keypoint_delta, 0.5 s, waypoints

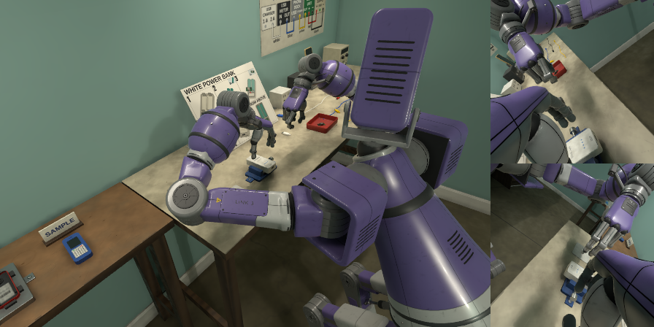R 153 503 947, 0 100 0, -65 0 -76, 21, tips 17 22 106, 17 72 108, 6 43 74, -10 40 66. L 24 501 801, -1 100 2, -65 1 -76, 73, tips 15 -3 125, 23 -91 126, 7 -90 126, -10 -40 66. Base. Camera 635, -4 57 82, 100 7 0

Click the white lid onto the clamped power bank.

R500500500503501504497501497t500500500i500500500m500500500r500500500 L498496495507501500501501493t501501500i500500500m500500500r500500500 B500500500
